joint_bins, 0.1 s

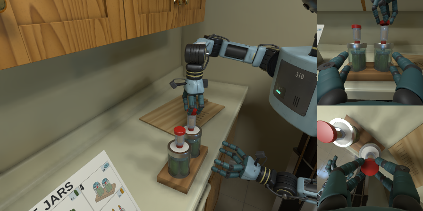R joints 102 24 -90 95 -79 94 -28, 452 -46 249, 1 0 -100, 16 -99 0, 22, tips 18 -19 130, 19 19 130, -19 19 130, -19 -19 130. L joints -39 26 -25 122 15 25 78, 360 77 115, 86 -48 17, -49 -87 0, 96, tips 19 57 131, 19 -56 131, -19 -56 131, -19 56 131. Torso joints 815. Base. Camera 576 637 622, 1 -89 -46, -100 0 -3

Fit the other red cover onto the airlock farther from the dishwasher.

127 128 127 128 127 127 128 14 128 128 128 128 128 128 128 128 128 128 128 128 128 128 128 128 128 128 128 219 128 128 128 128 128 128 128 128 128 128 128 128 128 128 128 128
